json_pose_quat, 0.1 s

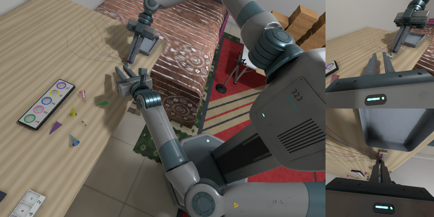R 447 -566 28, 47 53 -70, -75 67 0, 7. L 514 -486 55, 13 -93 -34, -99 -14 0, 24. Camera 656 47 651, -35 -42 -84, -91 35 21
{"right": {"position": [0.447, -0.566, 0.028], "rotation": [0.353, -0.377, 0.841, 0.159], "gripper": 0.007}, "left": {"position": [0.514, -0.486, 0.055], "rotation": [0.378, 0.618, -0.537, 0.432], "gripper": 0.024}}

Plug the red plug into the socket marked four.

{"right": {"position": [0.447, -0.566, 0.026], "rotation": [0.348, -0.378, 0.843, 0.157], "gripper": 0.022}}
